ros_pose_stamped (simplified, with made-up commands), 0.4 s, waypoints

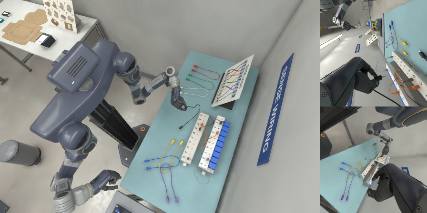R 281 -303 347, 56 10 -82, -18 98 0, 14, tips 15 26 124, 15 68 125, 6 43 74, -10 40 66, -22 39 59. L 402 227 234, 84 -21 -49, 18 98 -12, 2, tips 16 -33 124, 17 -55 126, 6 -45 63, -10 -43 56, -22 -42 51. Base. Camera 574 -204 1222, -29 35 -89, 89 44 -12
right_pose: {position: {x: 0.2808, y: -0.3033, z: 0.3475}, orientation: {x: -0.085, y: 0.950, z: 0.026, w: 0.299}}
right_gripper: {position: 0.0144}
right_thumb: {thumb_x: 0.0151, thumb_y: 0.0263, thumb_z: 0.1243}
right_index: {index_x: 0.0155, index_y: 0.0679, index_z: 0.1253}
right_middle: {middle_x: 0.0061, middle_y: 0.0433, middle_z: 0.0742}
right_ring: {ring_x: -0.0096, ring_y: 0.0405, ring_z: 0.0660}
right_little: {little_x: -0.0216, little_y: 0.0392, little_z: 0.0595}
left_pose: {position: {x: 0.4025, y: 0.2266, z: 0.2343}, orientation: {x: 0.046, y: 0.863, z: -0.097, w: 0.493}}
left_gripper: {position: 0.0018}
left_thumb: {thumb_x: 0.0164, thumb_y: -0.0333, thumb_z: 0.1239}
left_index: {index_x: 0.0174, index_y: -0.0551, index_z: 0.1257}
left_middle: {middle_x: 0.0063, middle_y: -0.0451, middle_z: 0.0626}
left_ring: {ring_x: -0.0098, ring_y: -0.0432, ring_z: 0.0557}
left_little: {little_x: -0.0218, little_y: -0.0418, little_z: 0.0507}
base: {forward: 0.0000, left: 0.0000, turn_left: 0.000}

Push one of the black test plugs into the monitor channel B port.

right_pose: {position: {x: 0.2810, y: -0.3030, z: 0.3475}, orientation: {x: -0.085, y: 0.950, z: 0.026, w: 0.299}}
right_gripper: {position: 0.0141}
right_thumb: {thumb_x: 0.0153, thumb_y: 0.0259, thumb_z: 0.1242}
right_index: {index_x: 0.0154, index_y: 0.0676, index_z: 0.1251}
right_middle: {middle_x: 0.0061, middle_y: 0.0432, middle_z: 0.0742}
right_ring: {ring_x: -0.0097, ring_y: 0.0404, ring_z: 0.0657}
right_little: {little_x: -0.0211, little_y: 0.0393, little_z: 0.0591}
left_pose: {position: {x: 0.5039, y: 0.2647, z: 0.1382}, orientation: {x: 0.002, y: 0.862, z: -0.023, w: 0.506}}
left_gripper: {position: 0.0000}
left_thumb: {thumb_x: 0.0195, thumb_y: -0.0553, thumb_z: 0.1158}
left_index: {index_x: 0.0201, index_y: -0.0334, index_z: 0.1155}
left_middle: {middle_x: 0.0062, middle_y: -0.0448, middle_z: 0.0630}
left_ring: {ring_x: -0.0099, ring_y: -0.0435, ring_z: 0.0555}
left_little: {little_x: -0.0212, little_y: -0.0413, little_z: 0.0511}
base: {forward: -0.0001, left: 0.0000, turn_left: 0.000}
